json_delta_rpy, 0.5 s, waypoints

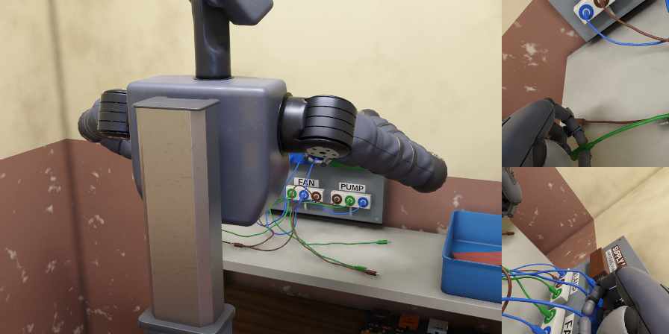R 603 -67 207, 27 32 -91, 4 94 34, 0, tips 19 37 106, 19 54 108, 6 44 74, -10 40 65, -21 39 59. L 380 208 49, 0 9 -100, -96 -29 -3, 0, tips 17 -38 105, 19 -57 107, 7 -45 63, -10 -43 56, -22 -42 51. Base. Camera -971 -456 673, 90 34 -28, 35 -94 -2

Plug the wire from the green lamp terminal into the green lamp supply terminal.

{"right": {"position": {"x": 11.8, "y": -3.6, "z": 0.3}, "rotation": {"roll": 0.0, "pitch": -0.1, "yaw": -0.2}, "thumb": {"thumb_x": 2.6, "thumb_y": 22.7, "thumb_z": -15.7}, "index": {"index_x": 4.7, "index_y": -22.6, "index_z": -16.8}, "middle": {"middle_x": 0.1, "middle_y": 0.0, "middle_z": -5.3}, "ring": {"ring_x": 0.1, "ring_y": -0.1, "ring_z": -5.7}, "little": {"little_x": 1.1, "little_y": 1.0, "little_z": -4.9}}, "left": {"position": {"x": 0.7, "y": -0.2, "z": -0.7}, "rotation": {"roll": 0.0, "pitch": 0.0, "yaw": -0.3}, "grip": 0.01, "thumb": {"thumb_x": 2.9, "thumb_y": -17.9, "thumb_z": -12.1}, "index": {"index_x": 3.9, "index_y": 20.7, "index_z": -14.4}, "middle": {"middle_x": 0.0, "middle_y": 0.0, "middle_z": -0.1}, "ring": {"ring_x": -0.1, "ring_y": -0.4, "ring_z": -0.3}, "little": {"little_x": 0.7, "little_y": 0.8, "little_z": 0.7}}, "base": {"forward": 0.3, "left": 0.0, "turn_left": 0.0}}
